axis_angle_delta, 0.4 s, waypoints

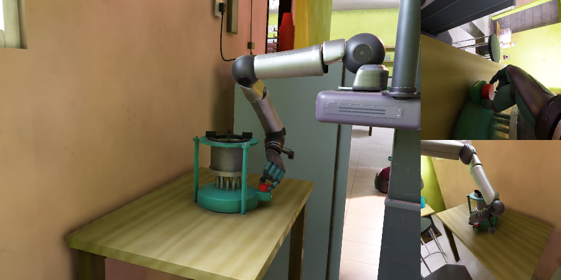R 360 -61 71, 31 50 -81, -81 59 5, 26, tips 15 18 124, 15 75 125, 6 44 74, -10 40 66, -21 39 60. Base. Camera -120 1161 470, 50 -85 -18, -86 -51 2

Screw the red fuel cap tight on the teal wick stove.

position: 0.0 0.0 0.0; rotation: -0.42 0.15 -0.89 0.1; gripper: 0.5; thumb: 0.2 2.9 -0.7; index: 0.4 -2.8 -0.7; middle: 0.0 0.0 -0.3; ring: 0.0 0.0 -0.3; little: 0.0 0.0 -0.3
